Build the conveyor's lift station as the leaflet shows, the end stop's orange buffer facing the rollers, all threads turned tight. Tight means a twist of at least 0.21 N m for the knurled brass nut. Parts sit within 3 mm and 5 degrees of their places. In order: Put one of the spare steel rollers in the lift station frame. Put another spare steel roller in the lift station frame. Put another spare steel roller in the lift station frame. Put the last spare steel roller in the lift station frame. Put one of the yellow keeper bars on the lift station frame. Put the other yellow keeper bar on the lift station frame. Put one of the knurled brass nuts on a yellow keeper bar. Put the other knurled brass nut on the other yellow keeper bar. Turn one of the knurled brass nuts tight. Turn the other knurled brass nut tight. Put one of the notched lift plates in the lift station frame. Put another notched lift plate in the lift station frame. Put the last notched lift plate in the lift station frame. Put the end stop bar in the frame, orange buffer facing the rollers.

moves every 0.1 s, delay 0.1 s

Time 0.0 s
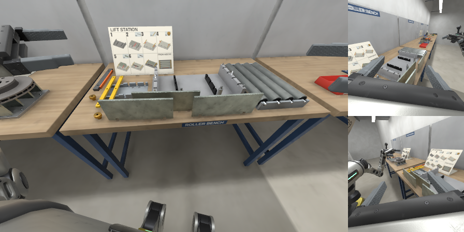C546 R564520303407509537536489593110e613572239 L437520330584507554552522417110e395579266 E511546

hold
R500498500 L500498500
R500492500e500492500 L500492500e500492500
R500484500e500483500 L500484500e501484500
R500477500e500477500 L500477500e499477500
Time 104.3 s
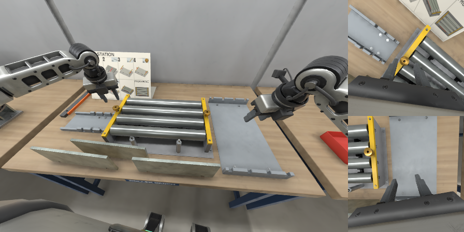C546 R572580327497595530599499514047e614559256 L425585362494598521593498535043e387536290 E511546

R461515530490485498500e468493543 L501497499485494495500
R462514530490484497500e466487541 L500513499488495496500
R462514531490484497500 L499529499493497498500
R463515530491485497500 L499539500
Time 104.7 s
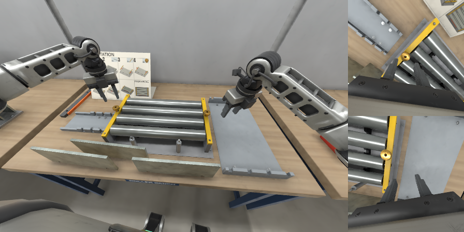C546 R555587340496599514593498537047e601555275 L426586361500600501590499543043e393536296 E511546

R465518528492486497500 L500537500
R469522526492487497500 L500528500500500500500
R479524518495491498500 L500515500
R490524509498496500500
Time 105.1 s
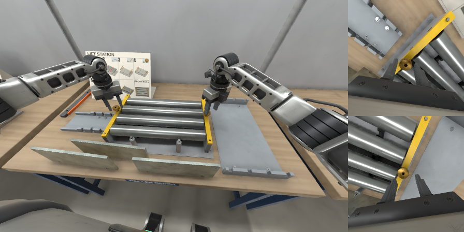C546 R541595351500600500584500555047e580550289 L426600361500600500590500543043e394541296 E511546

R498516502500499501500
hold
R499501500
hold
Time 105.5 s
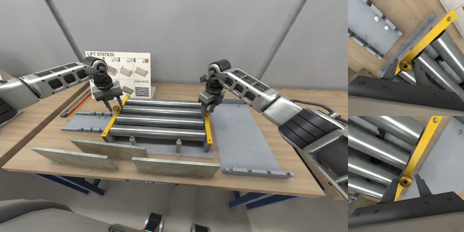C546 R540600352500600500582500557047e576552290 L426600361500600500590500543043e394541296 E511546

hold
hold
R500500500500478500500 L500500500500485500500
R500500500500456500500 L500500500500471500500
R501500500500447500500 L500500500500465500500
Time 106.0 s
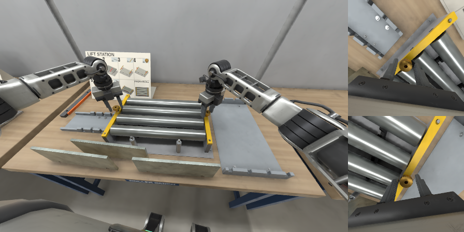C546 R540600352500600500575500566047e576551290 L426600361500600500586500550043e394541296 E511546

R501500500499447500500 L500500500500465500500
R501500500499446500500 L500500500499465500500
R500499501500446500500 L500501500499465500500e500498500
R500500501500447500500 L500501500500465500500
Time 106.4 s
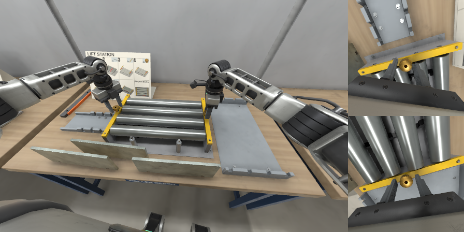C546 R540600352500600499506501600047e577549291 L426600361500600500550500587043e394542296 E511546

R500500500500447500500 L500500500500465500500
R500500500499446500500e500498500 L500499500500465500500
R500500500499446500500 L500500500500465500500
R500500500500446500500 L500500500500465500500
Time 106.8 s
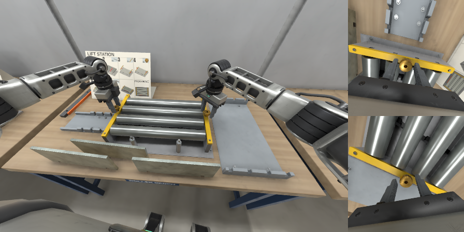C546 R540600352500600500433500574047e578547291 L426600361500600500500500600043e394542296 E511546

R500499500500447500500 L500500500500465500500
R500500500499447500500 L500500500500465500500
R500500500500450500500 L500500500500468500500
R500500500500468500500 L500500500499480500500
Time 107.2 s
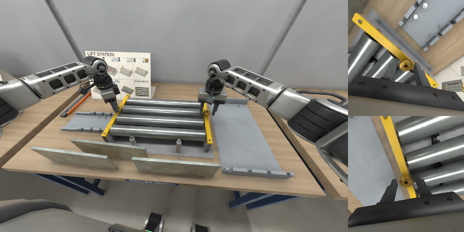C546 R540600352500600500401500515047e578545291 L426600361500600500456500590043e394542296 E511546

R500500500500488500500
L500500500500499500500
R500500500500500500476 L500500500501500500481
hold
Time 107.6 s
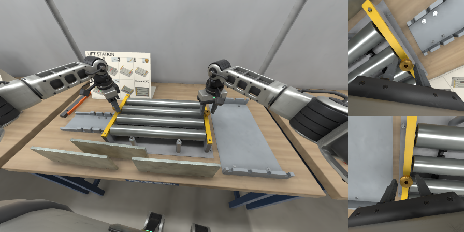C546 R540600352500600500403500476047e578544291 L426600361500600500436500577043e394542296 E511546

L500500500500500500500
hold
R501500500500504500500 L500500500500504500492
R501500500500523500500 L500500500500522500500
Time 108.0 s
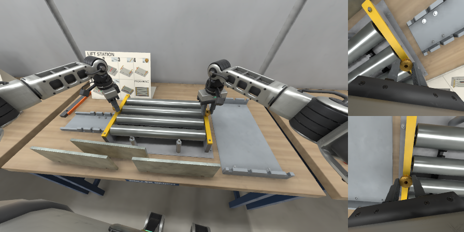C546 R540600352500600500403500476031e578544291 L426600361500600500436500576031e394542296 E511546

R500500500500542500490 L500500500500542500500
R500500500500552500500e498506499 L500500500500552500500
R500500500500554500500 L500500500500554500500
R500500500500554500500 L500500500500554500500
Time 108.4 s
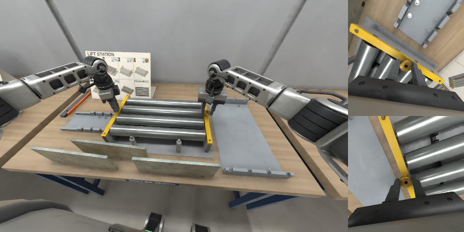C546 R540600352500600500404500527031e578546291 L426600361500600500482500598031e394542296 E511546

R500500500500554500500 L499500500500554500500
R500500500500554500500 L500500501500554500500
R500500500501554500500 L500500501500554500500e500495501
R500500500501554499500 L500500501500554500500
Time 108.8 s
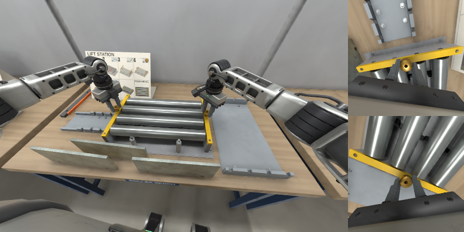C546 R540600352500600499452500588031e577547291 L426600361500600500558500582031e394542296 E511546

R500500500500554500500 L500500501500554500500
R500500500500554500500e498507498 L500500501500554500500
R500501500501554500500 L500500501501554500500
R500501500501554500500 L500500501501554500500
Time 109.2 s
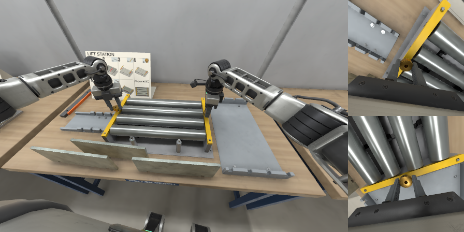C546 R540600352500600499529501596031e576549291 L426600361500600500599500516031e394540297 E511546

R500501500500554500500 L501500501500554500500
R500501500500554500500 L501500501500554500500
R500501500501554499500 L501500501500554500500
R500501500500554499500e495509498 L501500501500554500500
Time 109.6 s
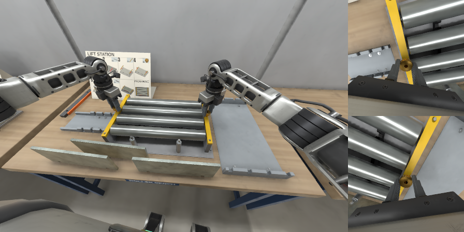C546 R540600352499600500589501546031e576551290 L426600361500600500581500441031e394540297 E511546

R500501500500554500500 L501500501500554500500
R500501500500554500500 L501500501500555499500
R500501500500554499500 L501500501500555499500
R500501500501554500500 L501500500500554500500
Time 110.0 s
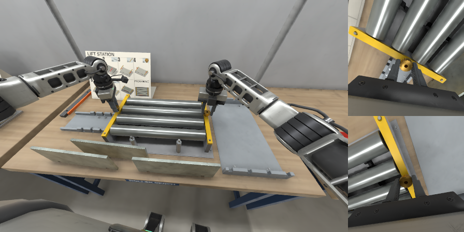C546 R540600352499600500595501468031e574555290 L425600361500600500514500401031e394540297 E511546

R500501500501554500500 L501500500500554500500
R500501500500554500500 L501500500500554499500
R500501500500554500500 L501501500500554500500e500496501
R500501500500554500500 L501501500500554500500
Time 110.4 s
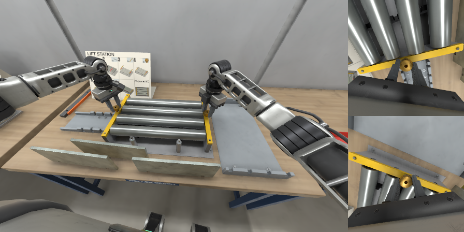C546 R540600352500600500543501410031e573557289 L425600361500600500439500421031e394540297 E511546

R500501500500554500500 L501501500500554500500
R500501500500554500500 L501501500500554500500
R500501500500550500510 L501501500500551500510
R500501500500532500500 L501501499500532500500
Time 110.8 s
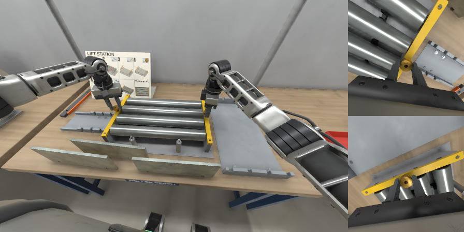C546 R540600352500600500466500406031e570559289 L426600361500600500401500489031e394539297 E511546

L500500500500512500500
R500499500501502500500
hold
hold
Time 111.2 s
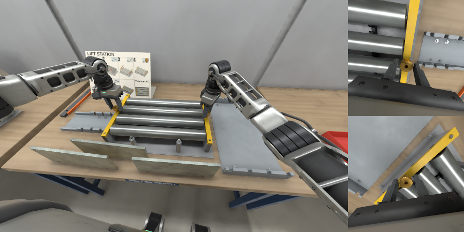C546 R540600352500600500440500420041e570561288 L426600361500600500402500518041e394539297 E511546

hold
R500500500499478500500 L499500500500478500500
R500500500499456500500 L500500500500455500500
R501500500500447500500 L500500500500446500500
